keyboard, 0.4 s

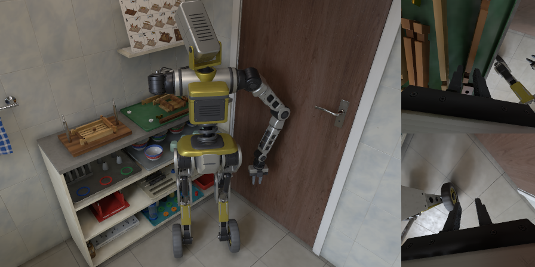R 346 1277 1398, 0 100 0, 99 0 11, 30. L 24 880 1758, 0 100 0, 66 0 -75, 22. Base. Camera 1743, 0 55 84, 100 0 0

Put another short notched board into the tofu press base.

L> f7
